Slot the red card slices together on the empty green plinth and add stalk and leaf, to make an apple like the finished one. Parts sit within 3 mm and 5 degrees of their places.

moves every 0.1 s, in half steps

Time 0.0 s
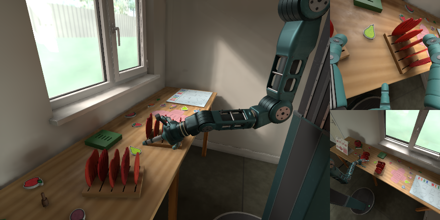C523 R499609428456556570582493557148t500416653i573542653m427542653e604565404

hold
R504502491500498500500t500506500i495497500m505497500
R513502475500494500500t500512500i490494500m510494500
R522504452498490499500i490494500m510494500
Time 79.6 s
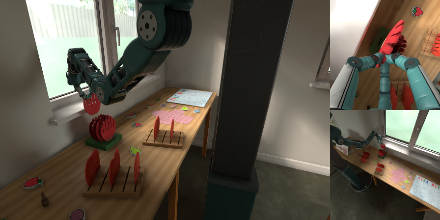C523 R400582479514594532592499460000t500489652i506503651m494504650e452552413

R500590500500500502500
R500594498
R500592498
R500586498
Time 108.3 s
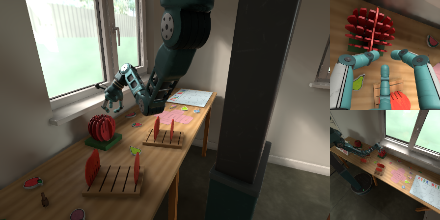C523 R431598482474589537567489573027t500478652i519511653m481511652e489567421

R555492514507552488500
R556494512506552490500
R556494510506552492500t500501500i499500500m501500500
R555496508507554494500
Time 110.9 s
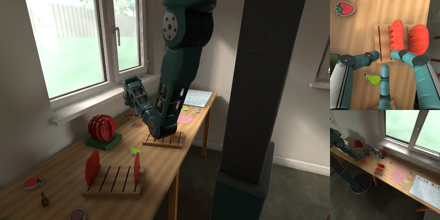C523 R471603480533586539577500436026t500479652i519511653m481511652e502579397

R503496495 B465498553
B459498561
B455497569
R500500500 B451497575
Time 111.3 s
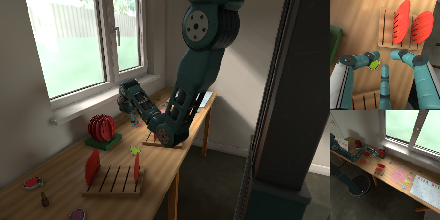C523 R467603460526586544586500450026t500479652i519511653m481511652e511579383

B448496580
B447496580
R502498500500498500500 B447496579
R502500500 B449496576
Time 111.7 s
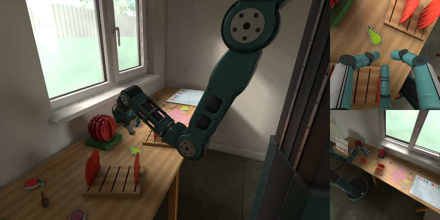C523 R466602432515586549596500472026t500479652i519511653m481511652e527579368

B452496573
R499502502 B456497566
B461497557
R499500502 B468498547
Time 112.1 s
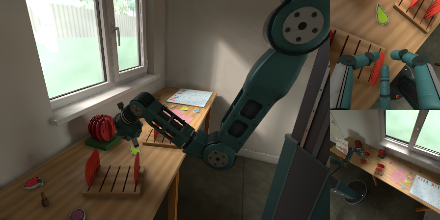C523 R472602409504586551600500492026t500479652i519511653m481511652e543579358

B475498537
R499502502 B483499524
R497504503 B491499513
R497502503500502500500
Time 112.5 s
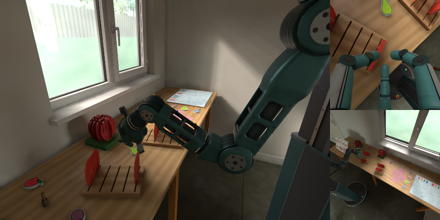C523 R476602400500586551600500500026t500479652i519511653m481511652e551580355

R497502503
hold
hold
hold
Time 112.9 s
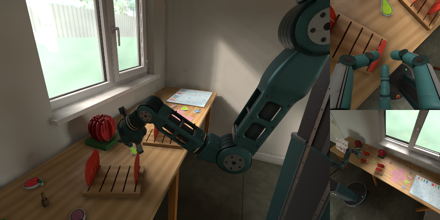C523 R475603401501586551600500499026t500479652i519511653m481511652e551579355

hold
hold
hold
R500522500 B500500500
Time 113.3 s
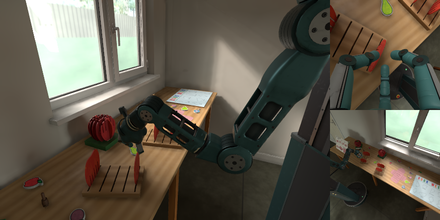C523 R475603401500586551600500499026t500479652i519511653m481511652e551579355

R500542502
R503558503500500502500
R500560502
R500556500
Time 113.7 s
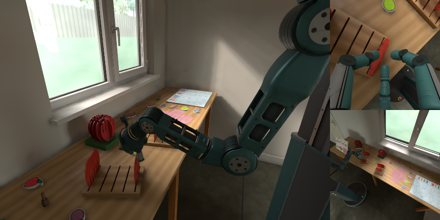C523 R475613401500586552600501499026t500479652i519511653m482511652e554581354

R498542500
R500524500
hold
hold
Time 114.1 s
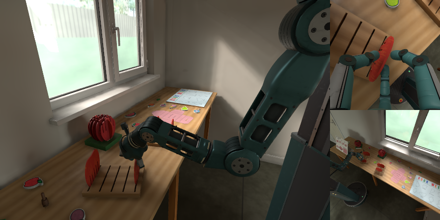C523 R475619401500586552600501499026t500479652i519511653m482511652e556581354

Rt500502500i497498500m502499500
Rt500505500i495497500m504498500
hold
Rt500505500i495497499m504498500
